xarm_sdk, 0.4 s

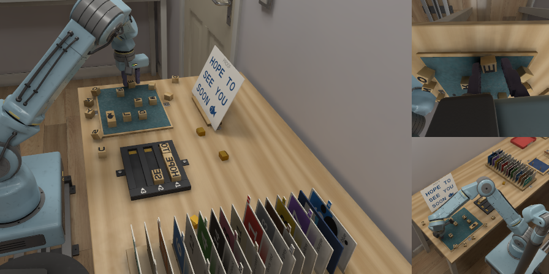R 426 361 23, 0 1 -100, 98 21 1, 34. Camera 302 -829 632, 27 77 -58, 95 -30 5
arm.set_servo_cartesian([426.0, 360.8, 22.9, 179.7, -0.3, 102.0])
arm.set_gripper_position(402)

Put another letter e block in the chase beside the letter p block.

arm.set_servo_cartesian([426.9, 360.9, 22.7, 179.7, -0.3, 102.0])
arm.set_gripper_position(225)
